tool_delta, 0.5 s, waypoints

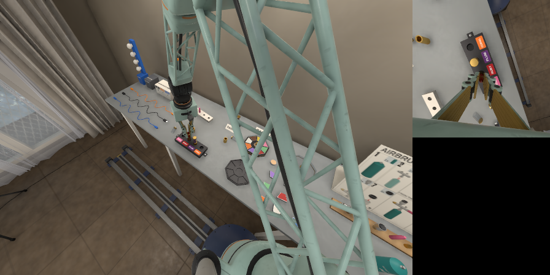R -112 678 530, 0 100 0, -92 0 -38, 13. Base. Camera 767, 0 81 59, 100 0 0

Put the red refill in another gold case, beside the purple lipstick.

R500500523500500500487 B500500500
